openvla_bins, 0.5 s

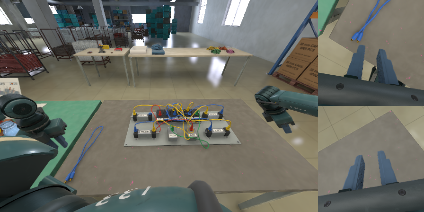R 577 100 484, 68 68 27, -30 60 -74, 24. L -406 163 434, 0 78 62, 91 -26 33, 22. Base. Head 19 39. Camera 585, 0 -78 -63

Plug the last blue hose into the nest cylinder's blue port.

128 128 128 128 128 128 56 116 189 144 97 180 165 51 128 128 128 128 128
